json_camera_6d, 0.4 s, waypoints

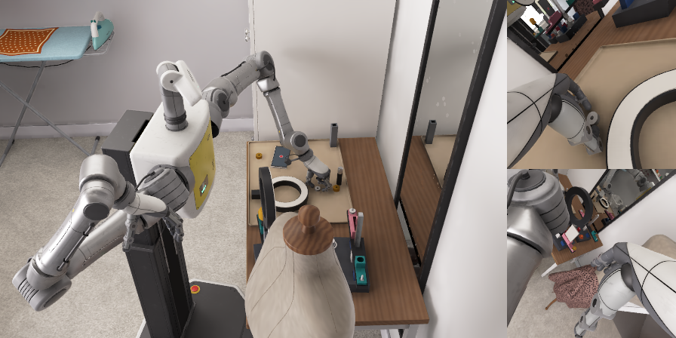R -247 167 1264, -5 88 48, 88 -19 43, 104, tips 9 -10 133, 25 112 135, 7 113 135, -11 113 131. L 269 83 2193, 6 76 64, -87 -28 41, 19, tips 16 -26 122, 17 -76 124, 7 -47 80, -11 -43 71. Base. Camera 1515, -4 -76 -65
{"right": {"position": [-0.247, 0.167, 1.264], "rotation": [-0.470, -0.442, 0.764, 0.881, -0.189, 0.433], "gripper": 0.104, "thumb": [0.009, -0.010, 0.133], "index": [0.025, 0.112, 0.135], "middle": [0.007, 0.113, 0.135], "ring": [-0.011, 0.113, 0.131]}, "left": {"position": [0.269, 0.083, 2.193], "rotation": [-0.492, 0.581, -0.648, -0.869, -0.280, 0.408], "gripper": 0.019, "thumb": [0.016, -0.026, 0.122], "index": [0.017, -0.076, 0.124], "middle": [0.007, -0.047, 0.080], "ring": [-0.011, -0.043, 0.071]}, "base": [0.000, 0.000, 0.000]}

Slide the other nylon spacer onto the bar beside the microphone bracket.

{"right": {"position": [-0.246, 0.167, 1.264], "rotation": [-0.470, -0.443, 0.763, 0.881, -0.189, 0.433], "gripper": 0.104, "thumb": [0.009, -0.010, 0.133], "index": [0.025, 0.112, 0.135], "middle": [0.007, 0.113, 0.135], "ring": [-0.011, 0.113, 0.131]}, "left": {"position": [0.268, 0.086, 2.195], "rotation": [-0.492, 0.581, -0.648, -0.869, -0.283, 0.406], "gripper": 0.010, "thumb": [0.017, -0.033, 0.122], "index": [0.018, -0.070, 0.124], "middle": [0.007, -0.047, 0.080], "ring": [-0.011, -0.043, 0.071]}, "base": [0.000, 0.000, 0.000]}
